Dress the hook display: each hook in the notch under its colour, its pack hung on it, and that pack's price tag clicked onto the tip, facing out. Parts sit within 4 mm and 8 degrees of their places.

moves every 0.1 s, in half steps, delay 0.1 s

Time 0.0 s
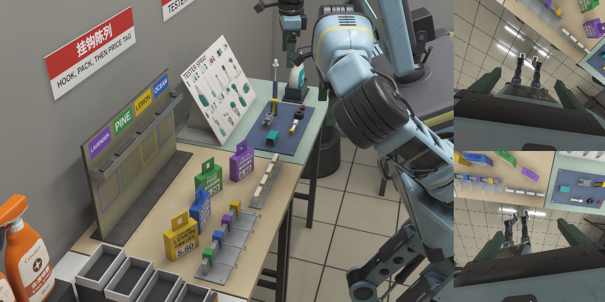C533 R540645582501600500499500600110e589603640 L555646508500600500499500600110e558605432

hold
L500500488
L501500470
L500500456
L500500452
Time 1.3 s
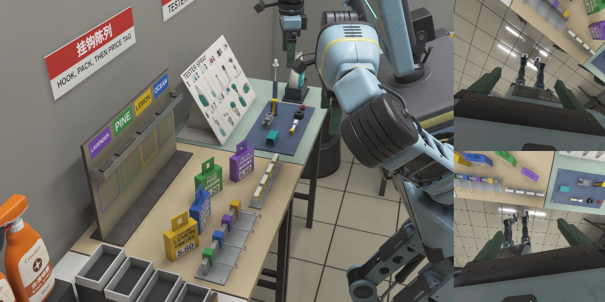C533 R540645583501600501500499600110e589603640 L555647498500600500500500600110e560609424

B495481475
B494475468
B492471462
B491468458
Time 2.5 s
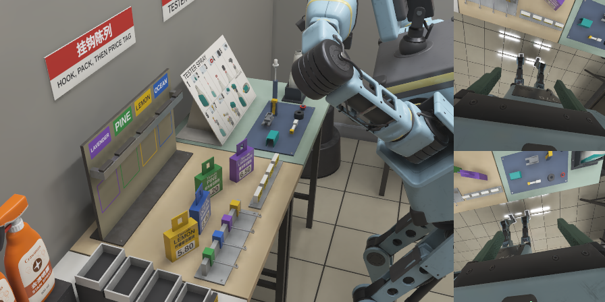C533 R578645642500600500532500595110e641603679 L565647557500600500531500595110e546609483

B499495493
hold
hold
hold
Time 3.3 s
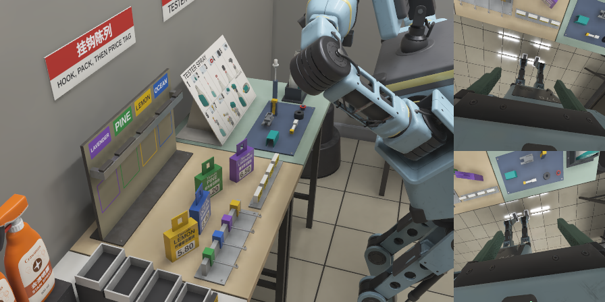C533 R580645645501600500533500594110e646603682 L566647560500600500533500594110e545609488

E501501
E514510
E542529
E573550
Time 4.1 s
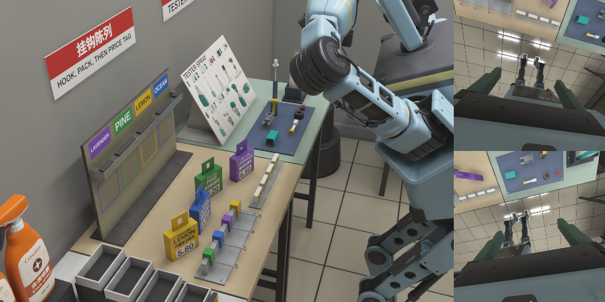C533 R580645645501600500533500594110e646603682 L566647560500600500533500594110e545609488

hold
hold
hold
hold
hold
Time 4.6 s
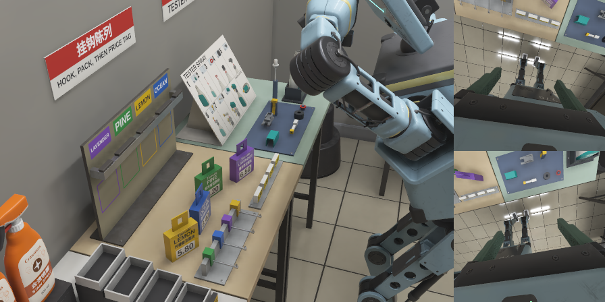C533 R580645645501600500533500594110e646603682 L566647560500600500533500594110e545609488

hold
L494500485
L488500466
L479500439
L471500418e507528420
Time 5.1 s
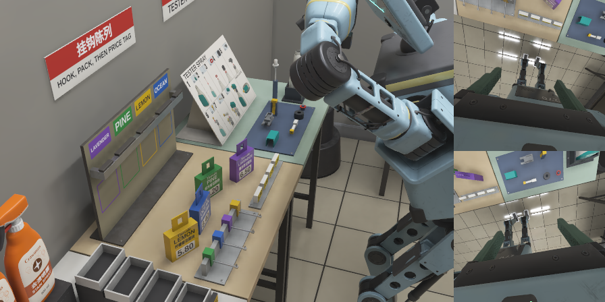C533 R580645645501600500533500594110e646603682 L563647553500600500533500594110e545612481

L468500410e514532413
L468500410e516538415
L468500412e519542420
L469498416
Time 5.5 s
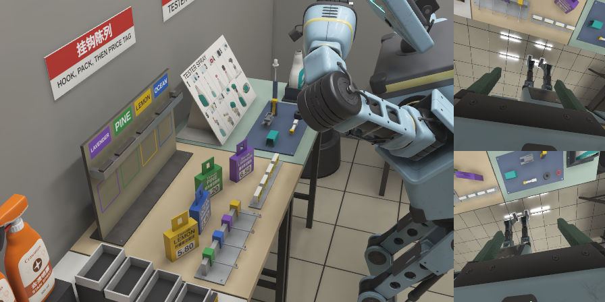C533 R580645645501600500533500594110e646603682 L557647536500600501533499594110e547618466

L475500435
L485500456
L492500479
hold
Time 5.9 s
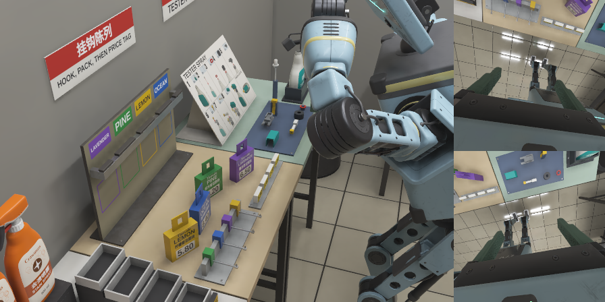C533 R580645645501600500533500594110e646603682 L553647523500600501533499594110e551626454

hold
hold
hold
L502500502
L503502506502498498500
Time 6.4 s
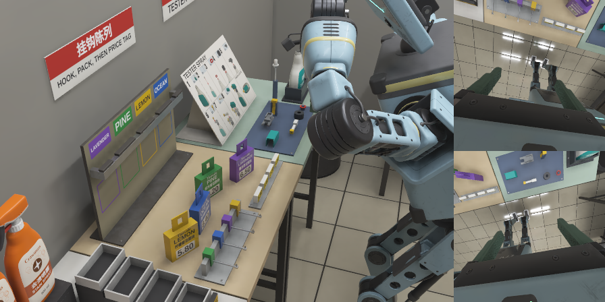C533 R580645645501600500533500594110e646603682 L553647522500600500533500594110e551626454

L507506511507494495500
L510508515509490491500
L514508522512488487500
L517510528514486481500
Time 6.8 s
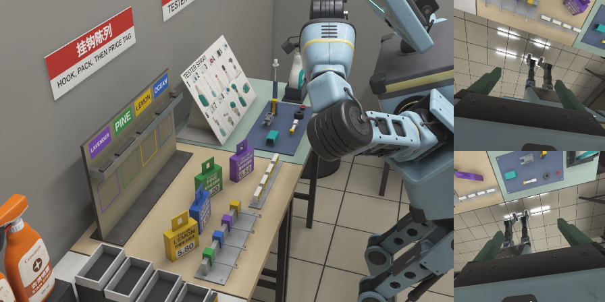C533 R580645645501600500533500594110e646603682 L555648526506600507526492596110e551627453

L518510532517482478500
L522508535517480476500
L528506539519476472500
L529502546520472466500
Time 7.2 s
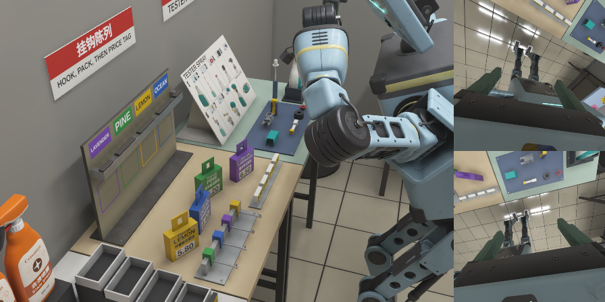C533 R580645645501600500533500594110e646603682 L560650534522595522508476597110e550630452

L531498550519468460500
L530490552519464454500
L526484551520460450500e495532491
L522476553517458444500e493534493
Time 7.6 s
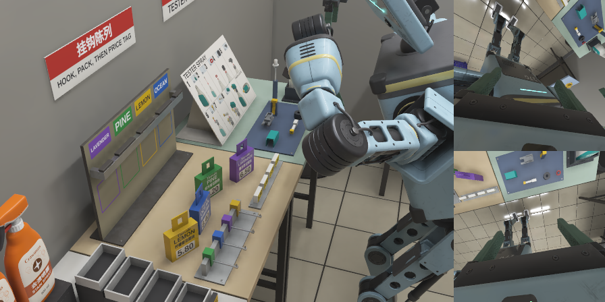C533 R580645645501600500533500594110e646603682 L565649544540582541477466591110e549634452

L518468552515456437500e497532490
L510460553514454433500e499532488
L498456552510454427500e499532490
L484454549507454422500e499532492
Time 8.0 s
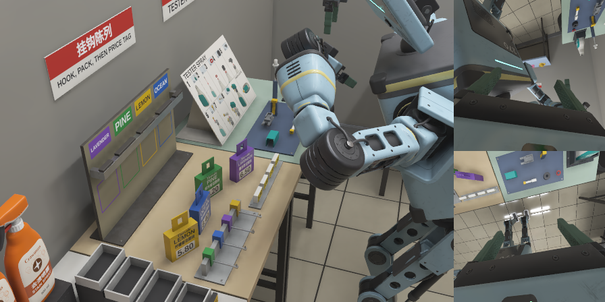C533 R580645645501600500533500594110e646602682 L568641556555552565434479572110e548641450

L471450545506454416500e501532488
L457450541504454412500e506532485
L440456535503454408500e506534487
L424466528503456404500
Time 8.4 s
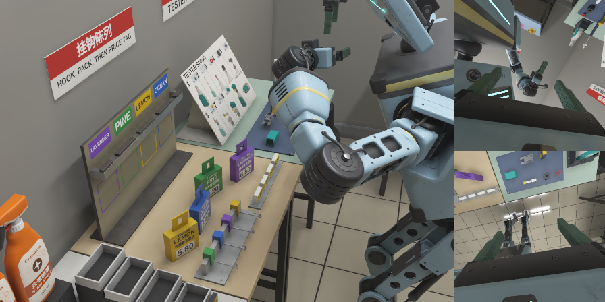C533 R580645645501600500533500594110e646603682 L559630566547509588416536541110e548649447

L409476520503458402500
L398488512501458400500
L389504505502458398500e509530489
L386522495505460400500
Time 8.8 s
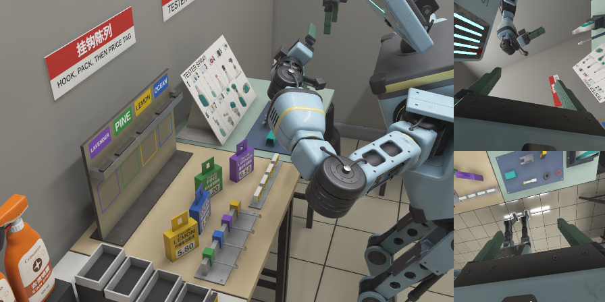C533 R580645645501600500533500594110e646603682 L540627569518485597449583522110e550653445

L383540485507460400500
L386556477507460400500
L391572469507460404500
L400586460508458408500e513518489
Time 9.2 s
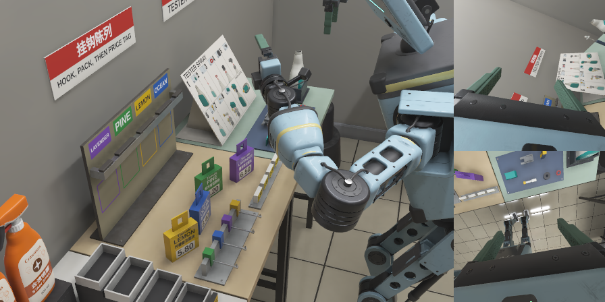C533 R580645645501600500533500594110e646603682 L515637565474483595516596522110e553660442

L411596452510456411500e516516486
L426604445512456417500e516514488
L440610441511456423500e516514488
L453614438508456426500
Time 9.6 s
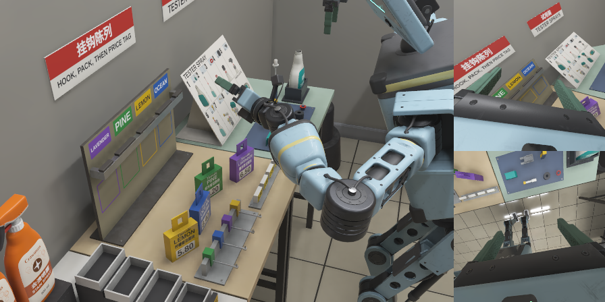C533 R580645645501600500533500594110e646602682 L497659554440504580561567542110e556664439

L467612436508456430500
L479606435507458438500
L491600435504458444500
L501592438504460450500
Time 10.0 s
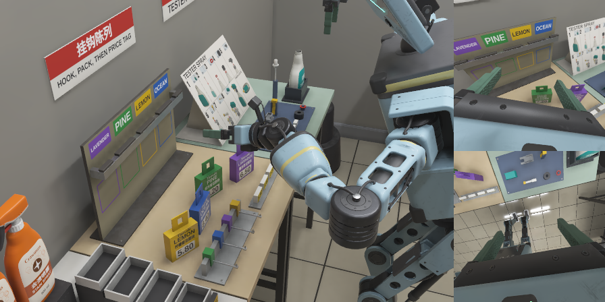C533 R580645645501600500533500594110e646602682 L490685538426538556566525570110e560666436

L509584441503462456500
L512574445500466462500
L516564451500468466500
L515554455499472472500
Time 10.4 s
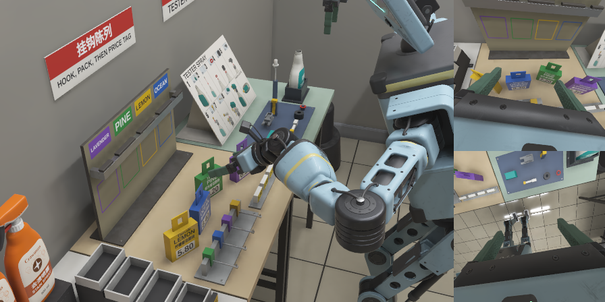C533 R580645645501600500533500594110e646602682 L492701527428557539552508585110e562667435

L516544462499478478500
L514536469498482482500
L513526477498486486500
L508518485499490492500
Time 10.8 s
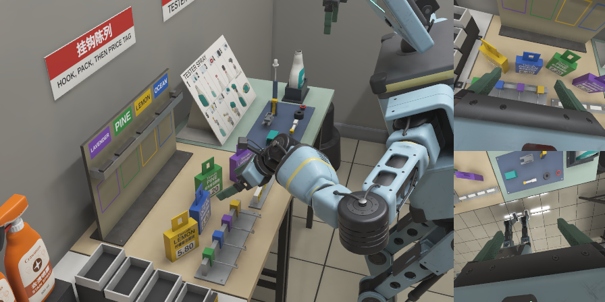C533 R580645645501600500533500594110e646602682 L496710519433569527538501593110e563667434

L505508493500494496500
L502502498
hold
hold
L506518499498500500460
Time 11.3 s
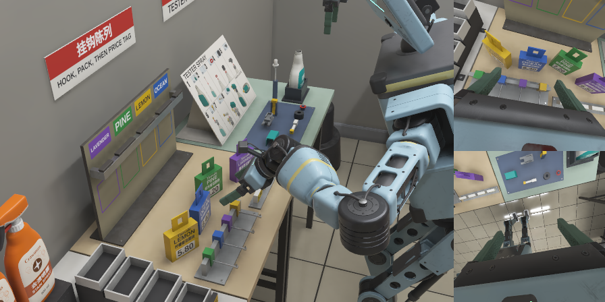C533 R580645645501600500533500594110e646602682 L497711518434571525534500594110e564667434

L513540495498500500460
L523566493500500500460
L529582491500500500460
L525572491500500500464
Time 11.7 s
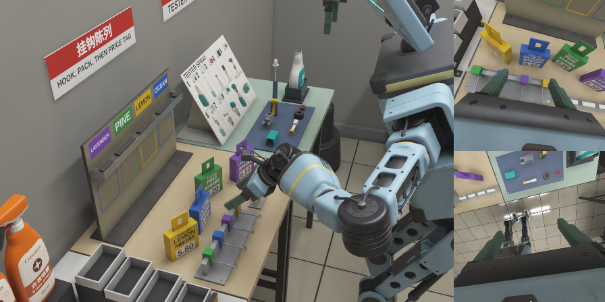C533 R580645645501600500533500594110e646602682 L499720517434571524534500594076e565669433

L517550494
L508524497
hold
L500500500
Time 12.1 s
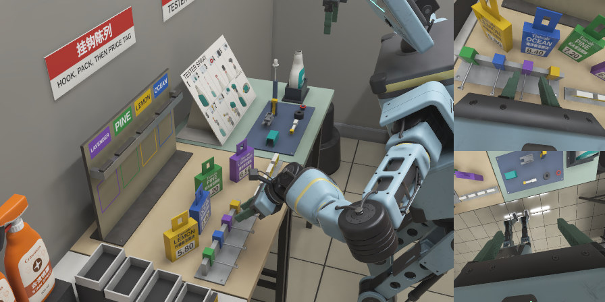C533 R580645645501600500533500594110e646602682 L503731515434571524534500594040e566672433

hold
L498502500
L492508501
L486514502
L477520505
L471522505
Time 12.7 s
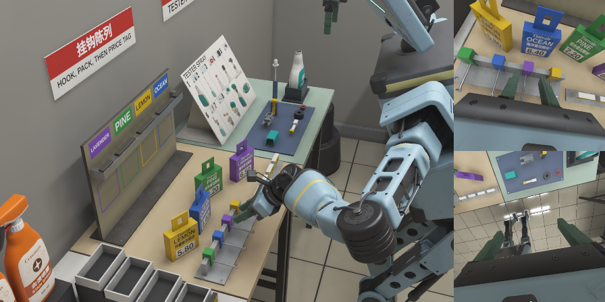C533 R580645645501600500533500594110e646602682 L501734516434571524534500594040e564674434

L473520503
L479516504
L490508503
hold
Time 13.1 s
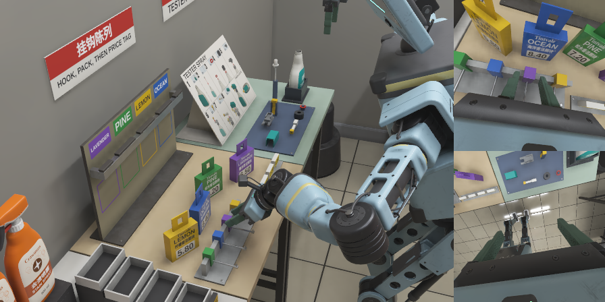C533 R580645645501600500533500594110e646602682 L496738516434571524534500594040e562676436

hold
L500500498500500500460
hold
hold
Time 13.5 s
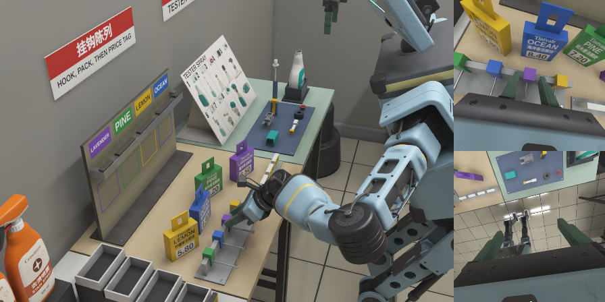C533 R580645645501600500533500594110e646602682 L496738516434571524535500594025e562676436

hold
L498496500
L500480500
L500460500
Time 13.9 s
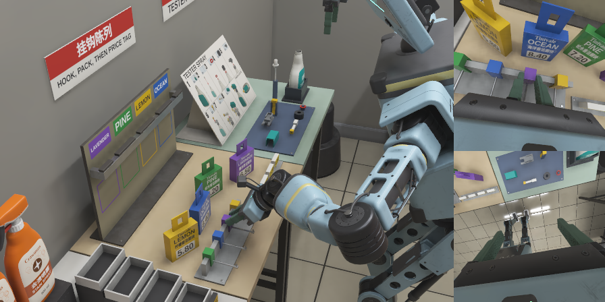C533 R580645645501600500533500594110e646602682 L496738516434571524535500594023e562676436

L496438502
L486424502
L462418502
L437420503
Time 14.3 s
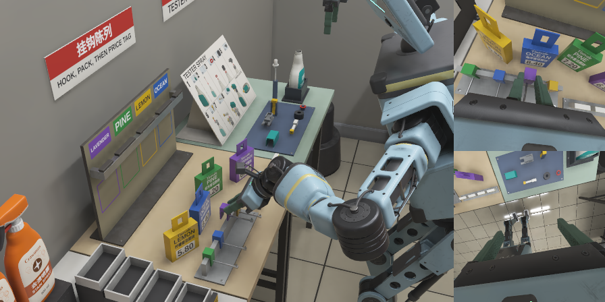C533 R580645645501600500533500594110e646602682 L494725517434571524534500594023e563672435

L421426505
L413430506
L413432506e455492537
L413432506e455488539
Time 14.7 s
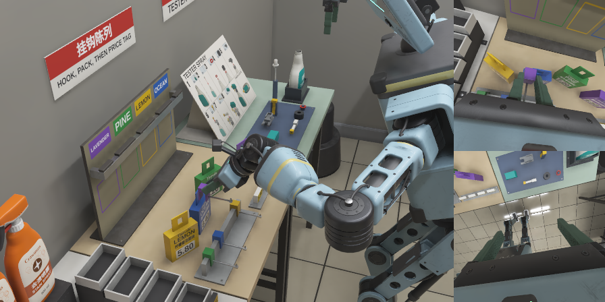C533 R580645645501600500533500594110e646602682 L478708517434571524534500594023e556671440

L413432504e455488543
L413430504
L413432506
L413432506
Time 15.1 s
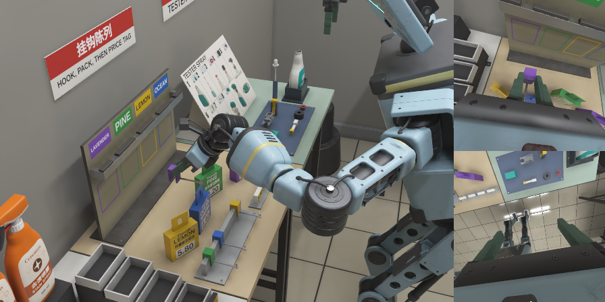C533 R580645645501600500533500594110e646603682 L459693518434571524534500594023e546668449

L413432506
L415434506
L416450511
L416466515
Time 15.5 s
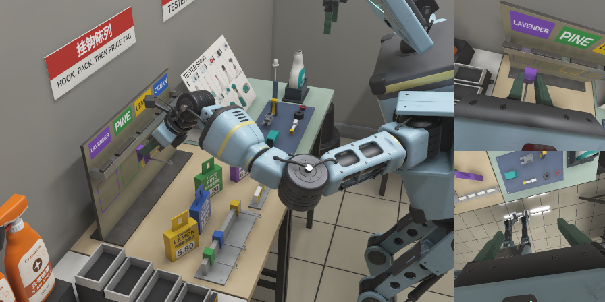C533 R580645645501600500533500594110e646603682 L440678520434571524534500594023e536663464

L424482515
L440496515
L460504512
L479506506
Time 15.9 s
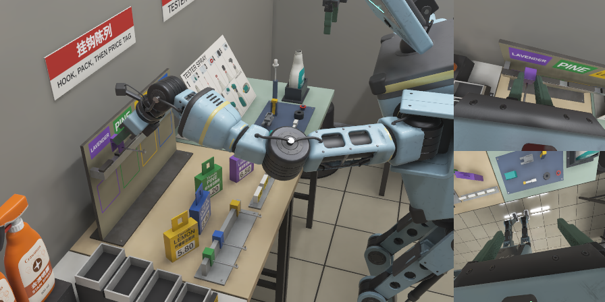C533 R580645645501600500533500594110e646603682 L423674523434571524534500594023e528657486

L492502501
L498502498500500500500
hold
hold
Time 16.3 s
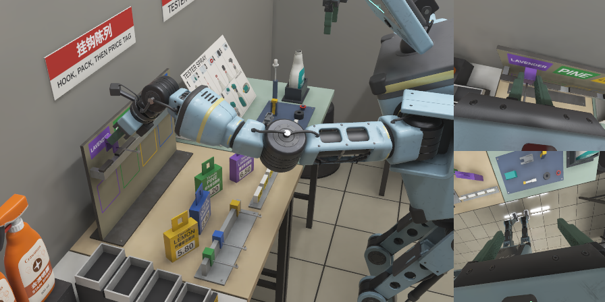C533 R580645645501600500533500594110e646603682 L421674524434571524534500594023e528657487

hold
L500504496
L501508494498500500500
L501514494
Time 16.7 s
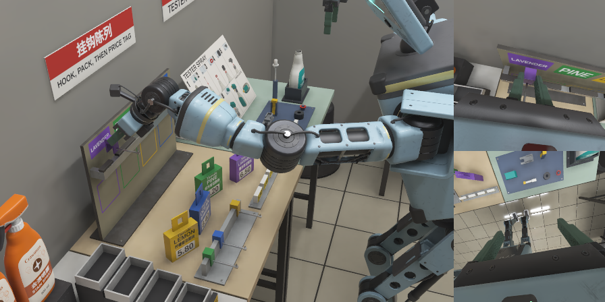C533 R580645645501600500533500594110e646603682 L421675523434571524534500594023e528657487

L500520498e503504490
L500524500
L500528500
L500536500
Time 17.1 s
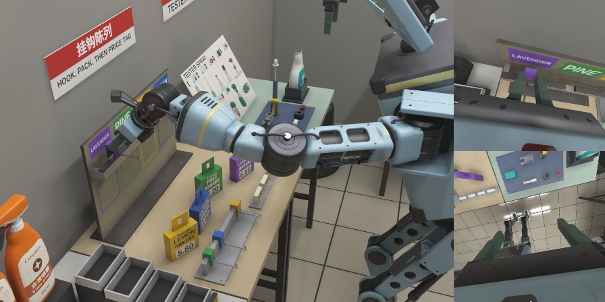C533 R580645645501600500533500594110e646603682 L421680523434571523534501594023e528659485

L500536500
L500532500
L500524500
L500512500
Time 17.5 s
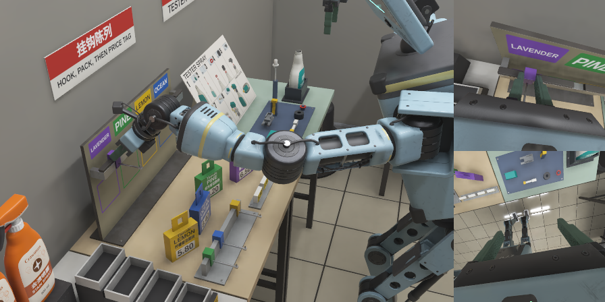C533 R580645645501600500533500594110e646603682 L421687523434571523534501594023e529662484

hold
hold
L500502500500500500510
hold
hold
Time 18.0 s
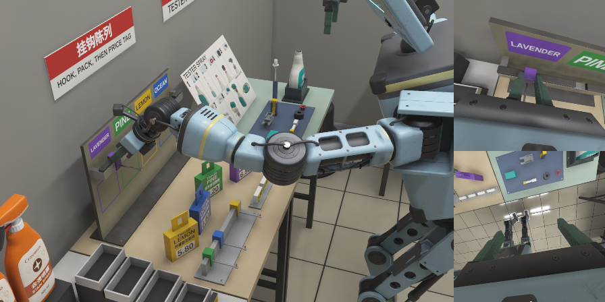C533 R580645645501600500533500594110e646603682 L421688523434571524534501594024e529663484

hold
L502496500
L513486495
L525476489500500500507
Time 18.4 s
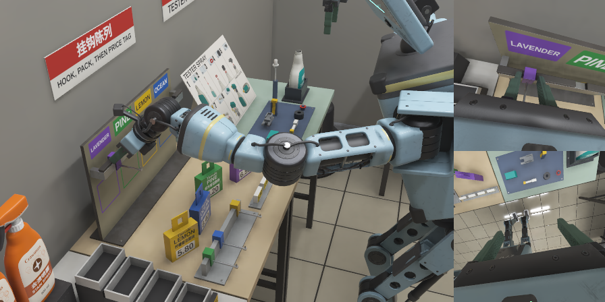C533 R580645645501600500533500594110e646603682 L422687523434571524534501594033e529663482

L543480479
L558494470
L567524461
L569550458e549522409
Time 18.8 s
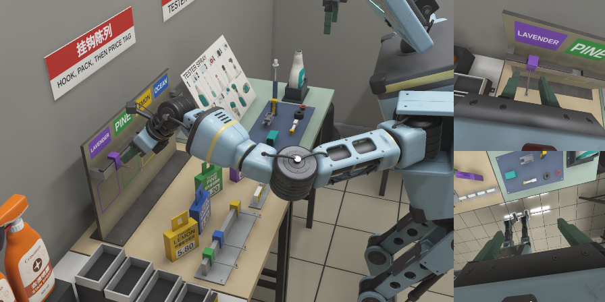C533 R580645645501600500533500594110e646603682 L432685518433571523534501594040e533664471

L570560456
L570562454
L572564454
L570560456
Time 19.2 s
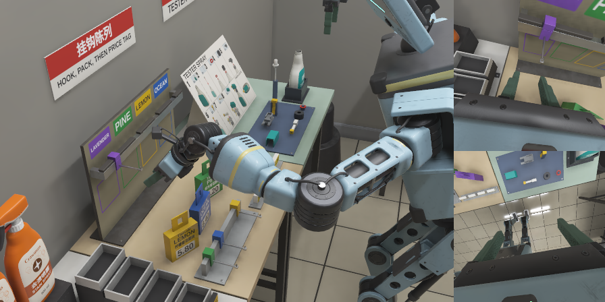C533 R580645645501600500533500594110e646602682 L448698508433571523534501594040e544669452

L569562458
L570562456
L570560456
L568560455
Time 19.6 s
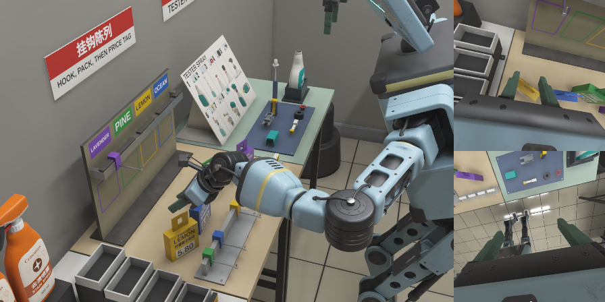C533 R580645645501600500533500594110e646602682 L463711498434571524534501594040e558670438

L570562456
L570560456
L567560457
L563556459
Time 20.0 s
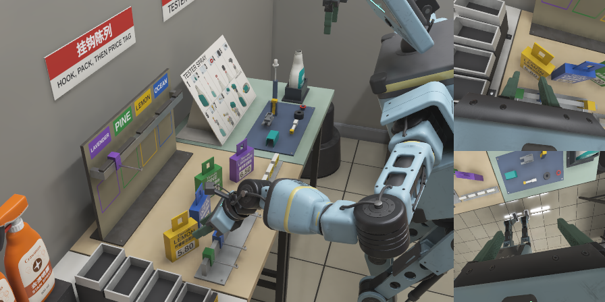C533 R580645645501600500533500594110e646602682 L478724488434571524535501594040e571665429

L550544467502500498500
L535530478
L517516490500500500500
hold
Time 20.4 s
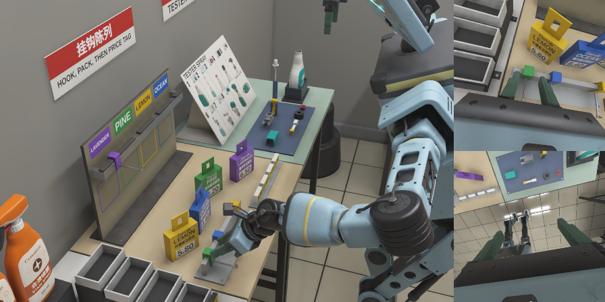C533 R580645645501600500533500594110e646602682 L488733482434571524535500594040e578660425

hold
hold
hold
L490508501
L483518504
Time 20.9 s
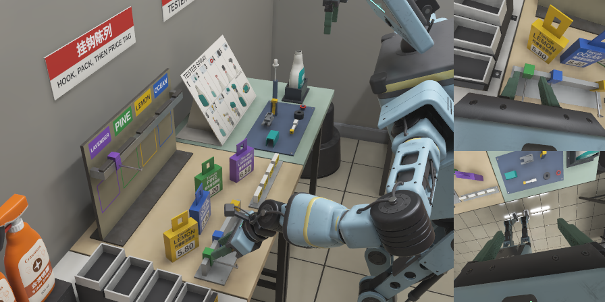C533 R580645645501600500533500594110e646602682 L488733482434571524535500594040e578660425

L481522506500498502500
L481518504
L489512505
L496504502
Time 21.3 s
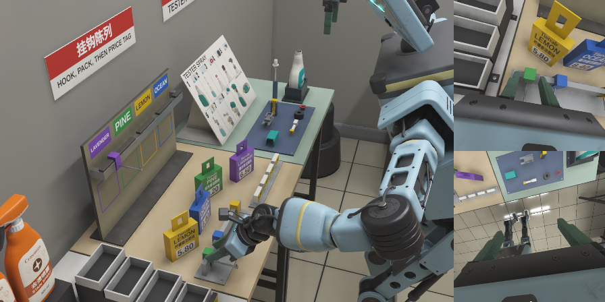C533 R580645645501600500533500594110e646602682 L484737483433570524534501594040e575664427

L500500500
hold
L500500500500500500460
hold
hold
